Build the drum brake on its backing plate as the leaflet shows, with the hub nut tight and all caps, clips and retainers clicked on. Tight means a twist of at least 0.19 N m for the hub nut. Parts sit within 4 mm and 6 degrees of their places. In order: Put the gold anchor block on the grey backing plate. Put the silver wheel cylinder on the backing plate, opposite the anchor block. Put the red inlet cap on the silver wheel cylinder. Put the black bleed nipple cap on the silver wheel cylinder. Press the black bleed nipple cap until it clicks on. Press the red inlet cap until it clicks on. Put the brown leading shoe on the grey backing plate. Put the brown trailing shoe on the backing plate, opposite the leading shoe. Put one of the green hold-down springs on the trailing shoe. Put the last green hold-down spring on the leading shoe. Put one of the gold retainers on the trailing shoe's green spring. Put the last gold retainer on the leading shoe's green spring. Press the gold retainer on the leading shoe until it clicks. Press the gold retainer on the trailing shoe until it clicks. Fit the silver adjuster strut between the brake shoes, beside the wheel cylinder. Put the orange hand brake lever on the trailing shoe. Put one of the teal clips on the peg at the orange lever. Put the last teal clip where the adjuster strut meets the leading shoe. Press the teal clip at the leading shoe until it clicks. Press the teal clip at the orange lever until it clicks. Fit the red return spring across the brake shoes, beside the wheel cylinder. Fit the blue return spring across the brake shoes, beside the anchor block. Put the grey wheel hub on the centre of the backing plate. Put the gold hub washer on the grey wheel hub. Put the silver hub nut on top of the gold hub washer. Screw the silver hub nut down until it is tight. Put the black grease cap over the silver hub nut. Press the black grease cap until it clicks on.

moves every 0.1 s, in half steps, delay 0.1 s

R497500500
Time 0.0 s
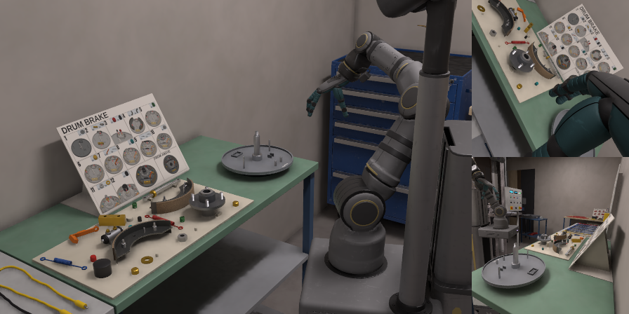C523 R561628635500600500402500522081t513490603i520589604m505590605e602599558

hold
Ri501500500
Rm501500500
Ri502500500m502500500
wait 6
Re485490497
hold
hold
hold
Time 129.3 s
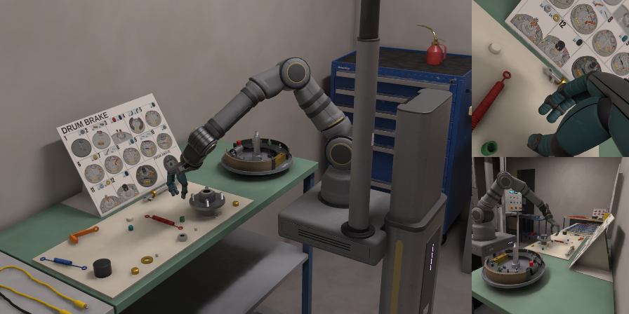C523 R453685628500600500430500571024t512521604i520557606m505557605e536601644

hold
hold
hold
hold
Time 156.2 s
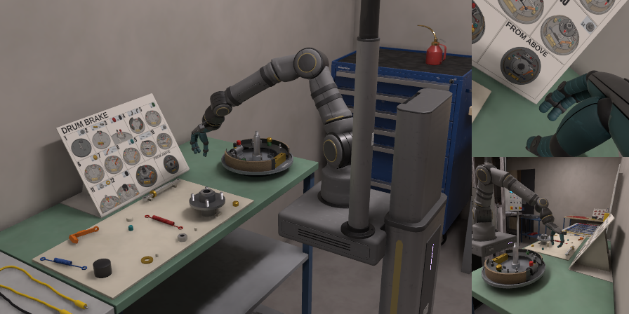C523 R464680699500600499438501578029t512519605i521560605m506560605e552599665

R511508353501538502500
R529508354500538500500
R549510360500540500500
R565512365499542498500
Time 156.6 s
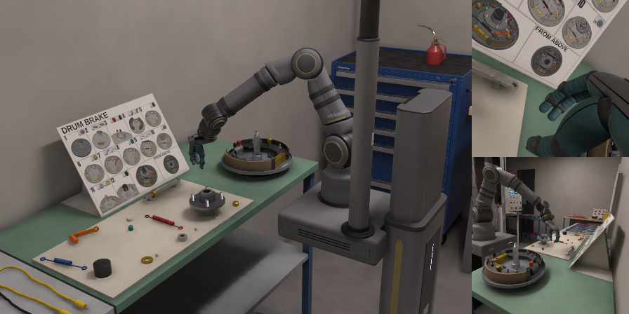C523 R465681676499600500454500589029t512519605i521560605m506560605e548597655

R581512375499546498500
R594514386499550498500
R605516400500552497500
R608518415500552497500
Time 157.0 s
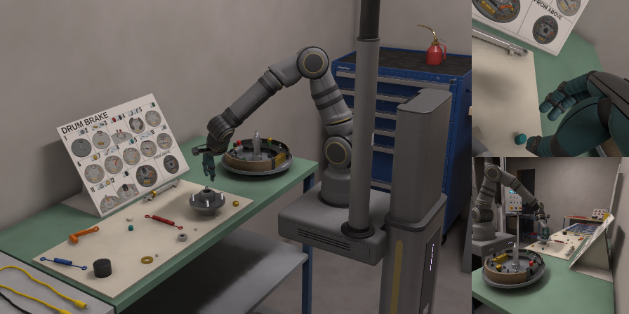C523 R476683657499600500476500597029t512519605i521560605m506560605e550594646

R601526435500546497500e511494479
R585534453499540498500
R559530472499528498500
hold
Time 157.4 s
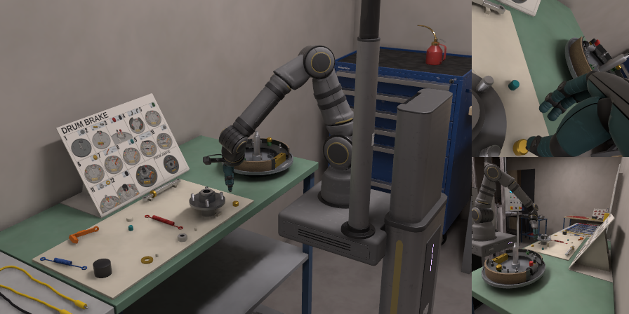C523 R491687647499600500499500600029t512519605i521560605m506560605e552592642

hold
hold
hold
hold
hold
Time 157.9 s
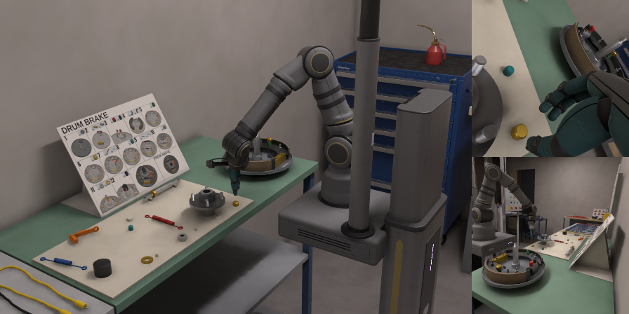C523 R494689646500600500504500600029t512519605i521560605m506560605e552592642

hold
R500500503
R501500504
hold
hold
R501500502
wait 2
R500520503
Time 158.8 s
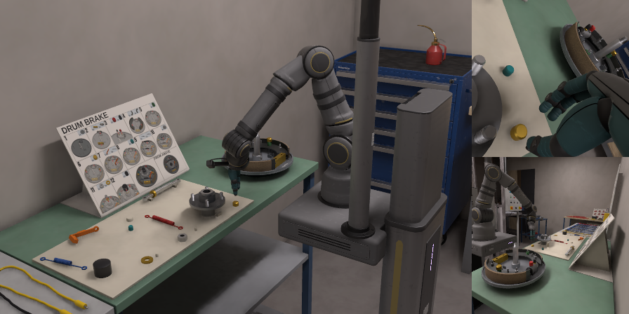C523 R494689646500600500504500600029t512519605i521560605m506560605e552592642

R500542503
R498554504
R498556501
R498546501
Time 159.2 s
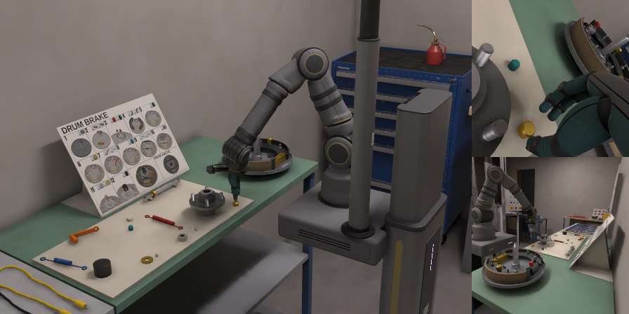C523 R494695646500600500504500600029t512519605i521560605m506560605e548594643

R501538502
R501524502
hold
hold
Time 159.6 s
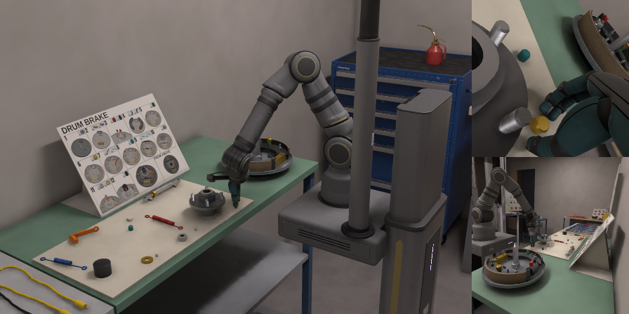C523 R494700646500600500504500600029t512519605i521560605m506560605e543596645

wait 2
Rt500506500i499495500m500496500
hold
Ri500494500m500496500
Rt500506500i500494500m500496501
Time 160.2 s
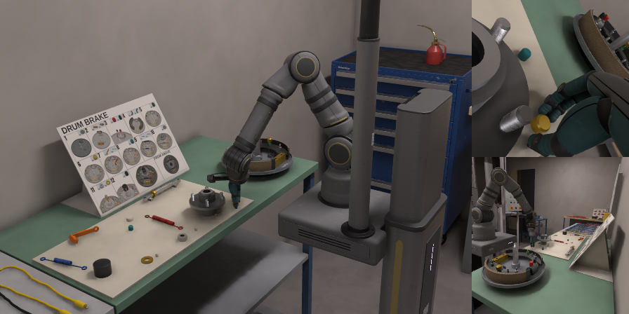C523 R494701646500600500504500600022t512522605i520556605m506557605e543597645

Rt500506500i500495500m500496501
Rt500506500i500494500m500495500
Rt500507500m500494500
Rt500502499i500499499m500494499
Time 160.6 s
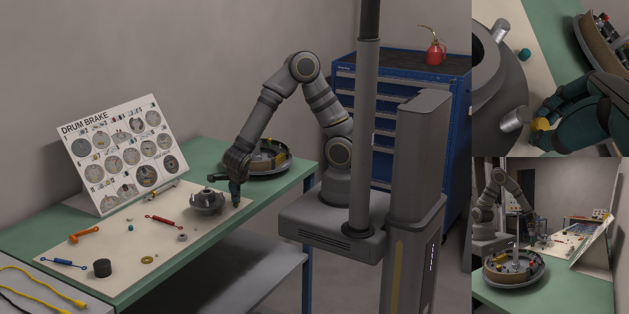C523 R494700646500600500504500600014t512525606i520551606m506552606e543597645

Rt501505498i499497499m500499499
Rt501510497i499495498m499498498
Rt501514496i499493498m499497498
Rt501512497i499494499
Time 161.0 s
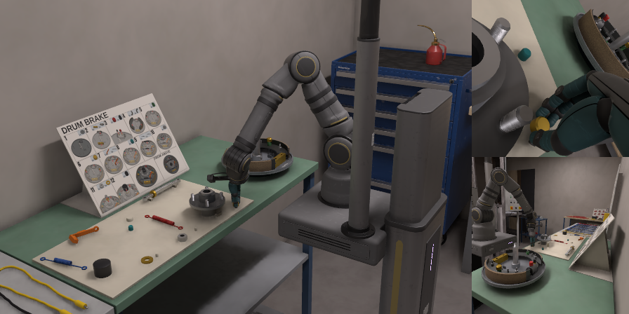C523 R494701646500600500504500600013t512525605i520551606m505551605e543597645

Rm500497499
hold
Rt502512497i499494498
hold
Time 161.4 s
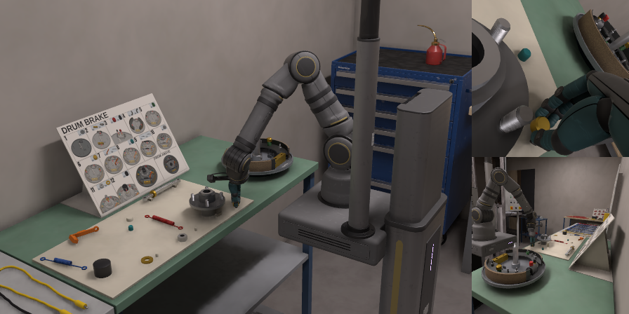C523 R494701646500600500504500600012t512526605i520550606m505550605e543597645

hold
R497474502500498500500
R489448506500494500500
R468422514500484500500
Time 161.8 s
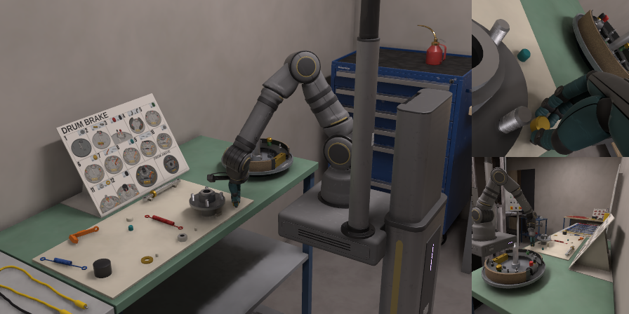C523 R494699646500600500503500600011t512527605i521551606m505551605e543596645

R445414527500470500500t502510498
R425428540500460500500t502508498
R414448553500452500500
R411466565500450500500
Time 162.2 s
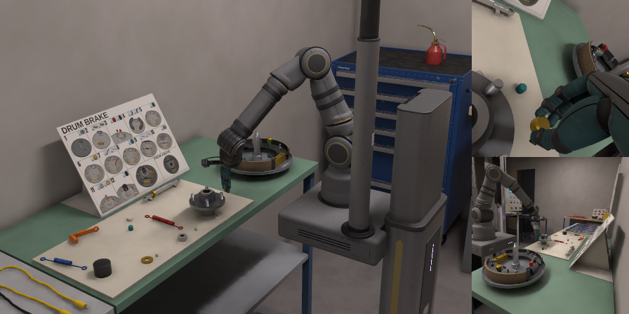C523 R486688650500600500489500599012t512526605i521551606m505551605e550593643

R410478576500448500500t501510497
R412484592500448500500e488514544
R417486606501448502500t501511497i498493498e490516550
R429486622500450503500t502511497
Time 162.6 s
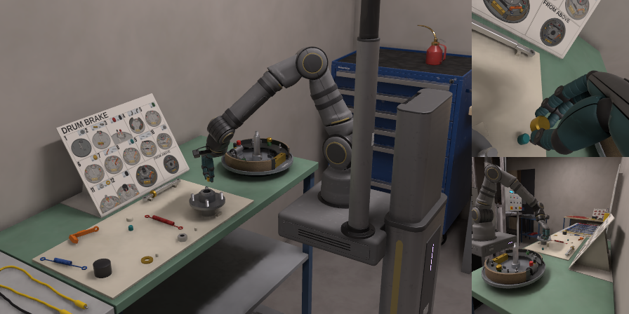C523 R472684661501600500463501593012t512526605i521551606m505551605e549594647

R442486632500452503500
R470486639500452503500
R500486641501454502500
R541484632501456502500
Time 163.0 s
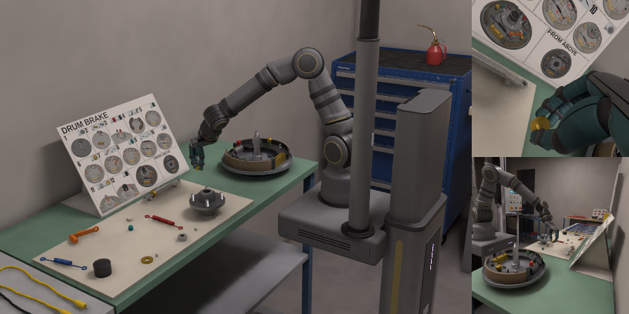C523 R464682680501600499441501581012t512527605i520551606m505551605e549596655

R574482620501460502500
R602482601500462503500e589478508
R620484585500464503500e598480503
R630486564501468502500e601480491
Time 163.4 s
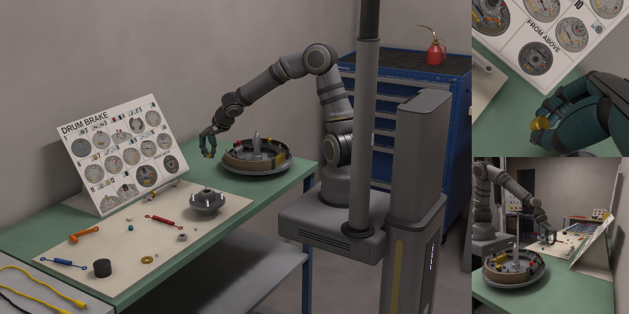C523 R474680697501600499425501567012t512527605i520551606m505551605e558595659

R635490548501472502500e598482480
R623502529503478500500e586488477
R605516515e569494485
R570518507500490500500e547500492
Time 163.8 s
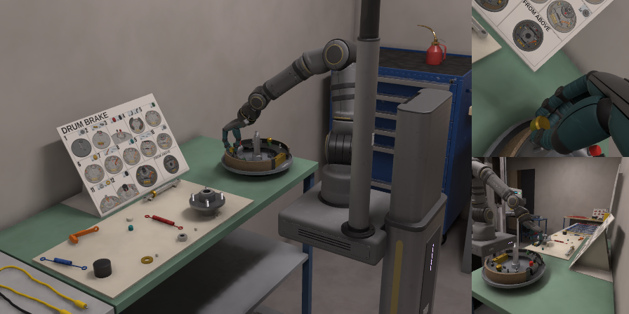C523 R494679704500600500417499555012t512527605i520551606m505551605e573592657

R540514502e526500498
Re513502500
hold
hold
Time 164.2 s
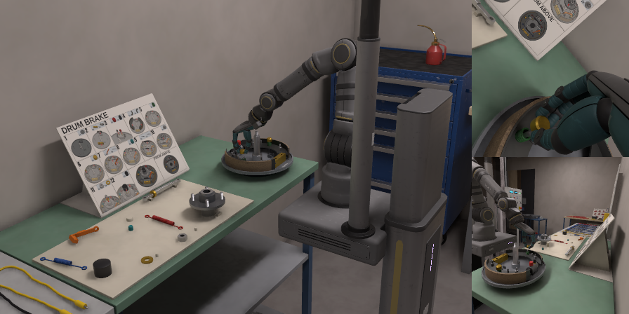C523 R500681705500600500415499553012t512527605i520551606m505551605e579592656

hold
R501502502497500502500
R504506502494502505500
R505508504489502508500
R505512504489500508500
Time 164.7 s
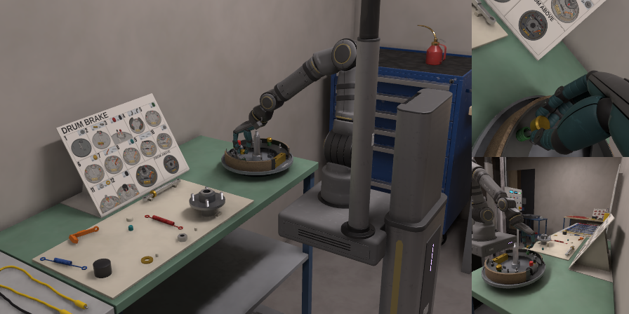C523 R501681705499600499415499553012t512527605i520551606m505551605e580592657

R505516504490500507500
R504520502
R501520502
R500516500i499492497
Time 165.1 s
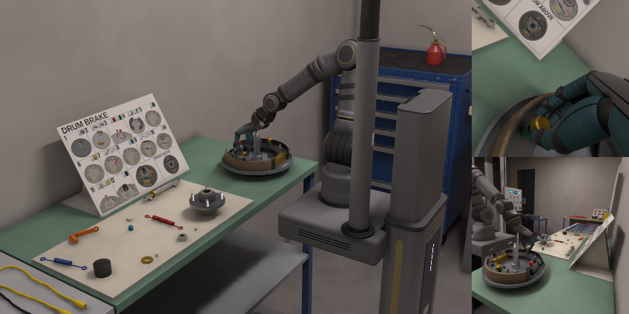C523 R501684705495600494415499553012t512527605i520551606m505551605e583594661

R498510501
hold
hold
hold
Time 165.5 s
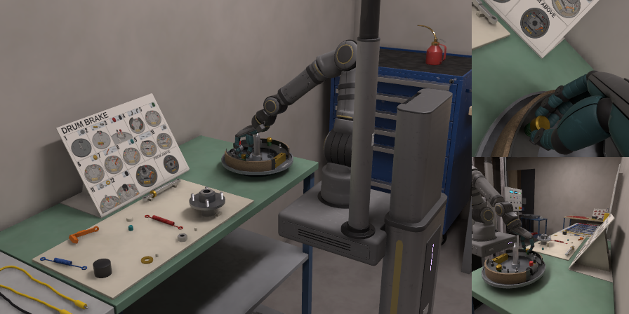C523 R501686705495600494415499553011t512527605i521550606m505551605e582595662

hold
Rt501506499i499496499m500499500
Rt499500500i500499500m500499500
Rt500499500i500501500m500501500
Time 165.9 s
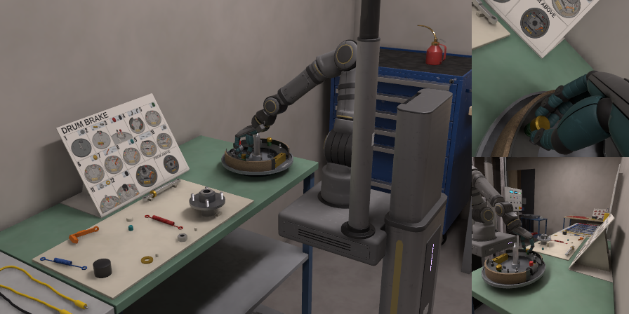C523 R501686705495600494415499553012t512526605i521551606m505551605e582595662

Rt500498500i500502500m500502500
Rt500498500i500502500m500503500
Rt500497500i500503500m500503500
R500500500t501493499i499508499m500508500
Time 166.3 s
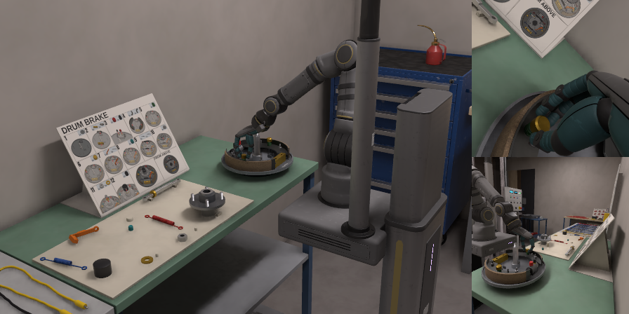C523 R501686705495600494415499553017t512524605i521553606m505553605e582595662

Rt501495499m500506500
hold
Ri500502500
hold
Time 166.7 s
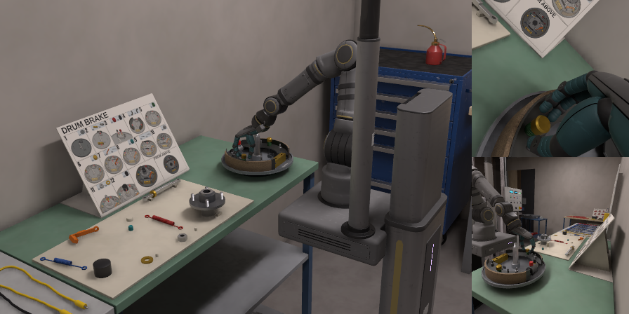C523 R501686705495600494415499553029t512519604i520560605m505559605e582595662

hold
R498488501
R500468500
R500458500
R501466502
hold
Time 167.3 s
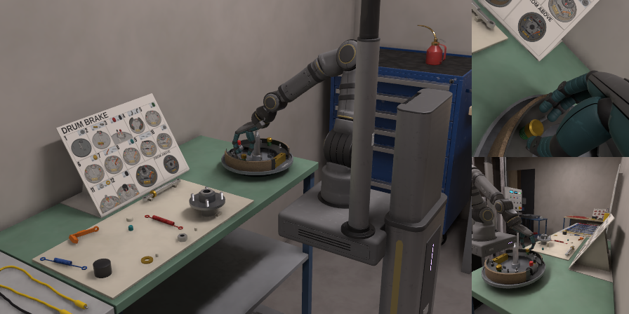C523 R501682705495600494415499553029t512519604i520560605m505559605e583594661

hold
hold
hold
Rt500501500
Rt513506500i500509501m500504501
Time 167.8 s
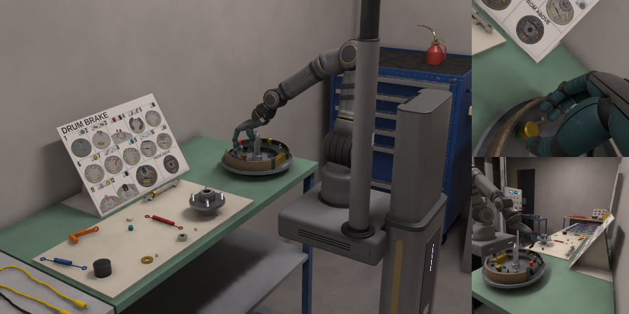C523 R501680705495600494415499553029t512519604i520560605m505559605e584594660

Rt533521494i501527498m500522503
Rt543538481i502546487m499548496
Rt533550468i502550477m498560483
Rt505553461i501536478m498548478
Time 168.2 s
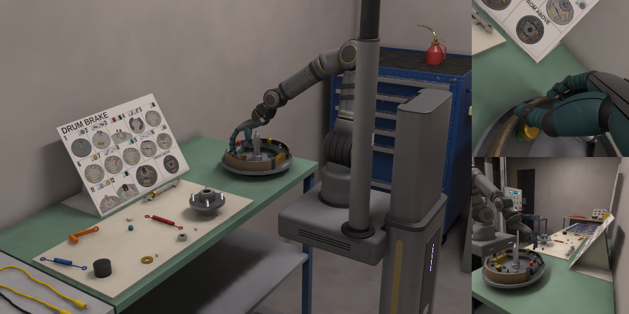C523 R501680705495600494415499553038t550542596i522593601m505591608e584594660

Rt491537472i500517486
Rt494517485i499503497m500505495
Rt495504499i497493507m500492507
Rt497489507i492467521m499461518
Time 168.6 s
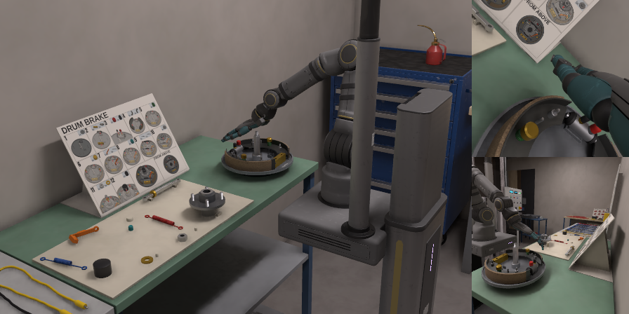C523 R501680705495600494415499553025t551585563i522618584m504625589e584594660

Rt489477511i493440523m500425502
Rt479465507i496431513m501421471
Rt472461497i499451503m502448461
Rt480473494i499477497
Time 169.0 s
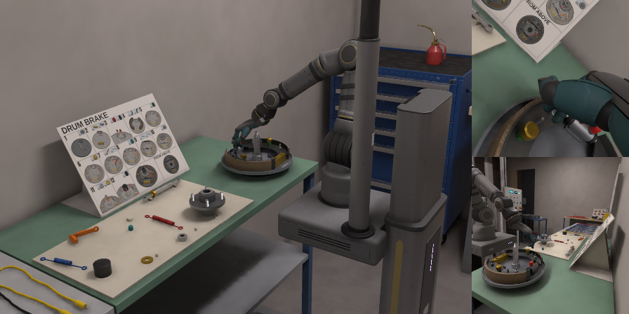C523 R501680705495600494415499553000t536560574i515557608m504544585e584594660

Rt487484495m501497489
Rt494493499m500499494
R500498500502500499500t497496498i501496499
R497498500508500494500t498498499i500499500m500500497
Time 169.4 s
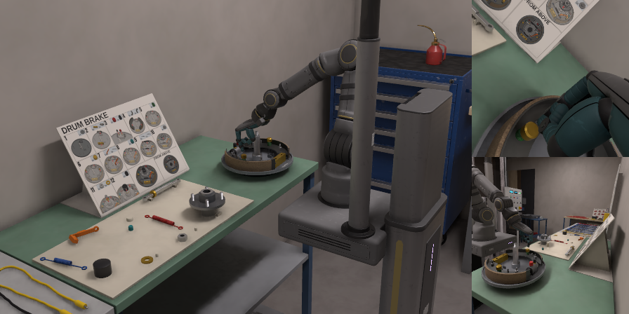C523 R501680705495600494415499553000t519539569i514544605m505537565e584594660

R497496500514500489500i500499500
R497496500513500487500i500498500
hold
hold
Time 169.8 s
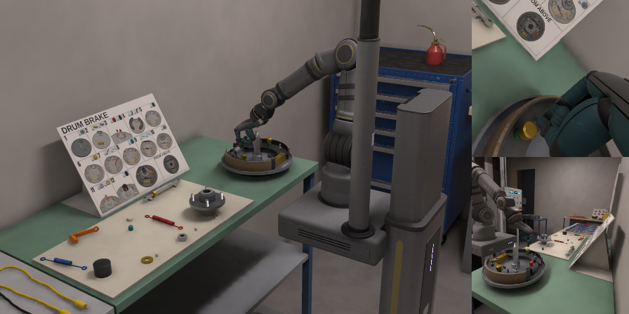C523 R501680705499600499415500553000t518537568i514542605m505537563e581592656

R498500501502500499500
hold
hold
hold
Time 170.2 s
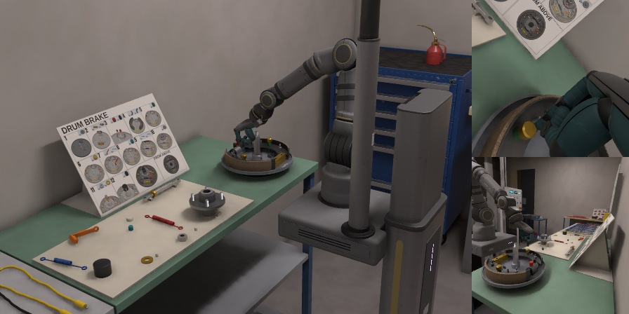C523 R501680705500600501415500553000t518537568i515539604m505537563e579591655

R500508500
R500516500
R500520500
R500520503
R501518502
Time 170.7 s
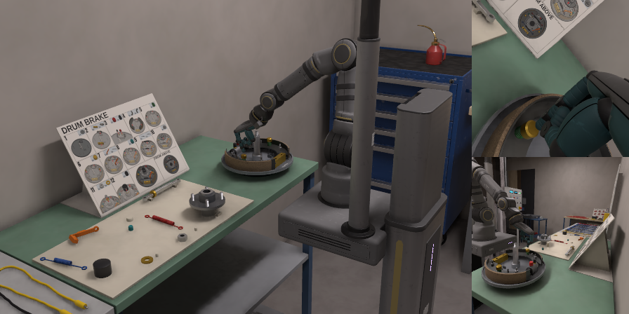C523 R501681705500600501415500553000t518537568i515539604m505537563e579592656

R502516503
R504514502
R506518501
R508520501
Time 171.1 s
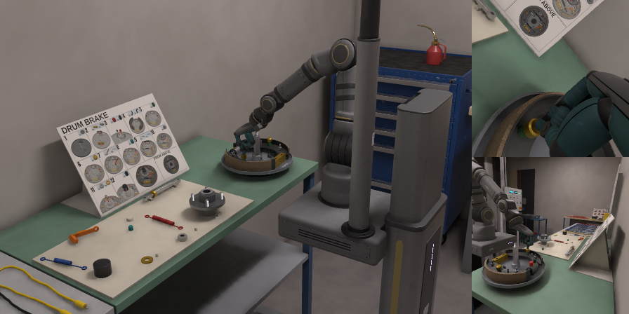C523 R501683705500600501415499553000t518537568i515538604m505537563e578592657

R510524500
hold
hold
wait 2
R506510501i499506502
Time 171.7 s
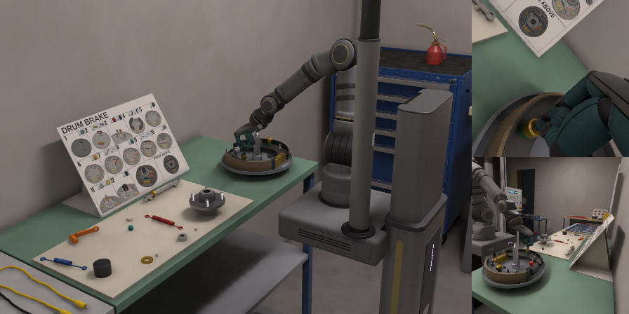C523 R501683705499600501415498553000t518537568i515537604m505537563e578592657

R502498499
R502484499i499504501
R500472500i499505501
R498470501i499504501
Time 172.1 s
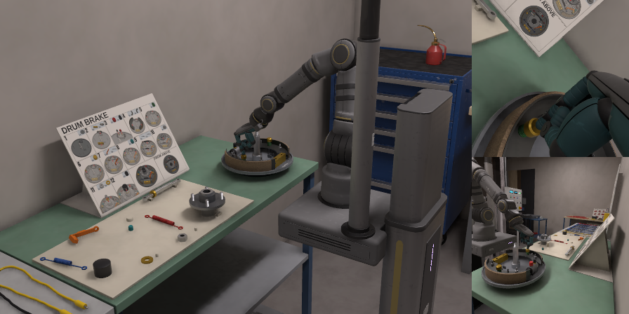C523 R501683705500600500415500553000t518537568i514541605m505537563e578592657

Ri500499500
Ri500497499
R500496500
Ri500499500
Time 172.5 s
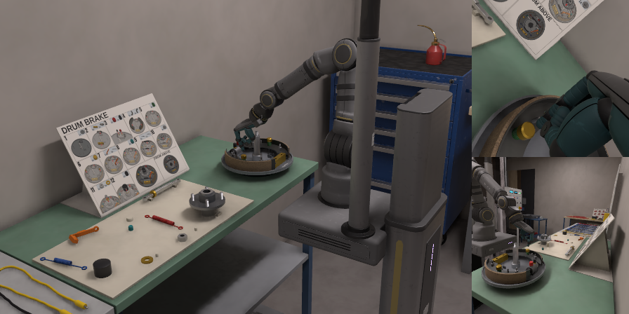C523 R501679705500600501415500553000t518537568i514540605m505537563e579591655

Ri500499500
hold
R500496507i500499500
R508478534
